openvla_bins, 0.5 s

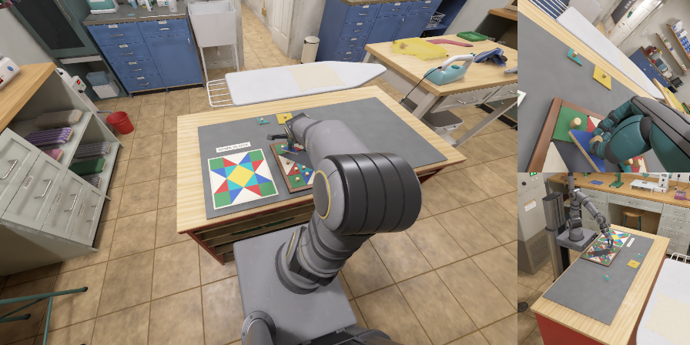R 125 -107 694, 1 55 83, 25 -81 53, 7, tips 12 28 105, 17 48 106, 3 48 105. Base. Head -14 54. Camera 574, 0 -58 -81

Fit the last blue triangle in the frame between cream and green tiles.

129 129 127 128 129 129 0 128 128 128 128 128 128 128 128 128 128 128 128 128 128
